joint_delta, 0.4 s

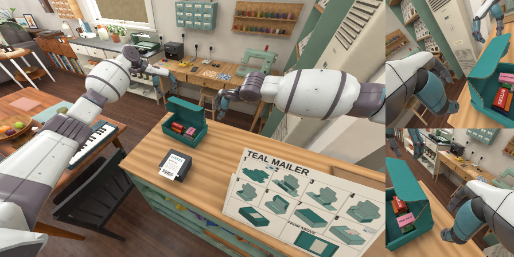R joints 98 46 -99 108 56 -49 69, 709 -66 190, -1 24 -97, 98 20 4, 52, tips 21 22 153, 30 94 154, 6 94 154. L joints 70 33 -38 62 92 -78 -49, 845 227 215, -1 -23 -97, -42 88 -21, 53, tips 22 -21 153, 30 -93 155, 6 -95 154. Torso joints 558. Base. Head 6 46. Camera 125 8 659, 69 7 -72, 10 -99 0

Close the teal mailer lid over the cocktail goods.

R486450509464500490511501t500500500i500500500m500500500 L464501495553483528530501t500500500i500498500m500500500 B500500500
